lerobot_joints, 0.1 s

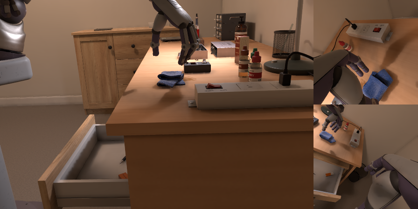R joints -44 37 108 -58 20 55, 477 137 960, 0 0 -100, 80 60 0, 106, tips 16 -12 136, 28 115 137, 6 116 138, -18 116 134. L joints 25 33 95 -50 26 38, 523 539 829, -22 -4 -97, -87 -45 22, 67, tips 17 -10 137, 26 -93 138, 6 -93 138, -15 -92 134. Camera 1140 126 942, -81 48 -32, 52 85 -5
{"right_j1.pos": -44.2, "right_j2.pos": 37.2, "right_j3.pos": 108.0, "right_j4.pos": -58.1, "right_j5.pos": 19.7, "right_j6.pos": 54.8, "right_grip.pos": 100, "right_thumb_x.pos": 16.4, "right_thumb_y.pos": -12.1, "right_thumb_z.pos": 135.7, "right_index_x.pos": 28.4, "right_index_y.pos": 114.7, "right_index_z.pos": 137.3, "right_middle_x.pos": 5.5, "right_middle_y.pos": 115.8, "right_middle_z.pos": 137.9, "right_ring_x.pos": -17.6, "right_ring_y.pos": 115.8, "right_ring_z.pos": 133.9, "left_j1.pos": 25.0, "left_j2.pos": 33.0, "left_j3.pos": 95.2, "left_j4.pos": -50.5, "left_j5.pos": 25.8, "left_j6.pos": 38.3, "left_grip.pos": 63, "left_thumb_x.pos": 16.6, "left_thumb_y.pos": -9.9, "left_thumb_z.pos": 137.0, "left_index_x.pos": 26.3, "left_index_y.pos": -93.3, "left_index_z.pos": 138.3, "left_middle_x.pos": 5.5, "left_middle_y.pos": -92.8, "left_middle_z.pos": 138.0, "left_ring_x.pos": -15.5, "left_ring_y.pos": -92.3, "left_ring_z.pos": 133.8}

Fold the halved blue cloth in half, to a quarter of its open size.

{"right_j1.pos": -44.2, "right_j2.pos": 37.2, "right_j3.pos": 108.0, "right_j4.pos": -58.0, "right_j5.pos": 19.7, "right_j6.pos": 54.7, "right_grip.pos": 100, "right_thumb_x.pos": 16.4, "right_thumb_y.pos": -12.1, "right_thumb_z.pos": 135.7, "right_index_x.pos": 28.4, "right_index_y.pos": 114.7, "right_index_z.pos": 137.3, "right_middle_x.pos": 5.5, "right_middle_y.pos": 115.7, "right_middle_z.pos": 137.9, "right_ring_x.pos": -17.6, "right_ring_y.pos": 115.8, "right_ring_z.pos": 133.9, "left_j1.pos": 24.3, "left_j2.pos": 35.0, "left_j3.pos": 87.9, "left_j4.pos": -34.9, "left_j5.pos": 30.7, "left_j6.pos": 15.6, "left_grip.pos": 53, "left_thumb_x.pos": 16.6, "left_thumb_y.pos": -15.9, "left_thumb_z.pos": 137.0, "left_index_x.pos": 25.3, "left_index_y.pos": -87.3, "left_index_z.pos": 138.3, "left_middle_x.pos": 5.5, "left_middle_y.pos": -85.8, "left_middle_z.pos": 138.0, "left_ring_x.pos": -15.5, "left_ring_y.pos": -87.3, "left_ring_z.pos": 133.8}
